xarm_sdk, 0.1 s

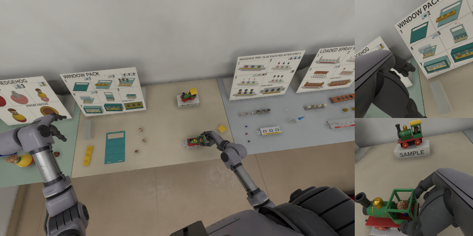R 322 -228 50, 19 68 -71, 91 -40 -14, 21, tips 17 21 124, 22 68 125, 5 45 63, -12 43 56, -28 40 51. L 593 424 250, 0 0 -100, -100 0 0, 96, tips 15 12 123, 26 -105 124, 5 -106 125, -16 -106 122, -40 -102 103. Base. Camera 212 -21 882, 34 -13 -93, -36 -93 0
right.set_servo_cartesian([322.2, -228.0, 50.1, -168.8, -43.4, 58.5])
right.set_gripper_position(182)
right.move_thumb(16.6, 21.0, 124.4)
right.move_index(22.4, 68.4, 125.5)
right.move_middle(5.0, 44.6, 63.0)
right.move_ring(-11.8, 43.3, 55.6)
right.move_little(-27.7, 40.0, 51.2)
left.set_servo_cartesian([593.4, 424.0, 250.0, -180.0, 0.0, -90.0])
left.set_gripper_position(850)
left.move_thumb(15.0, 12.0, 123.1)
left.move_index(25.9, -105.4, 124.4)
left.move_middle(5.0, -106.2, 125.3)
left.move_ring(-16.1, -106.3, 121.7)
left.move_little(-39.7, -102.0, 103.2)
base.move(0.0, 0.0, 0.0)

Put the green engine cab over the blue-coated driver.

right.set_servo_cartesian([318.3, -226.6, 42.1, -168.2, -42.8, 58.0])
right.set_gripper_position(49)
right.move_thumb(18.4, 57.0, 111.4)
right.move_index(19.4, 33.5, 109.5)
right.move_ring(-11.6, 43.4, 55.6)
right.move_little(-27.5, 40.1, 51.1)
left.set_servo_cartesian([592.5, 424.5, 250.0, -180.0, 0.0, -90.0])
left.move_thumb(15.0, 11.9, 123.1)
base.move(-0.2, -0.2, 0.0)
